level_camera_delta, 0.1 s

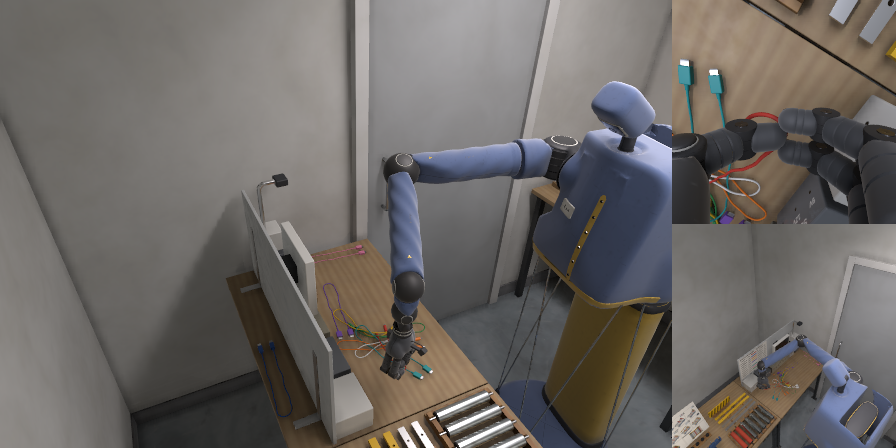R 164 1265 1027, -2 100 2, -66 0 -75, 0, tips 0 -10 159, 15 5 159, -15 6 160. Base. Camera 1389, -2 56 83, 100 3 0

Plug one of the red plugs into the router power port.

R499494504t500507495i500496498m500495497 B500500500
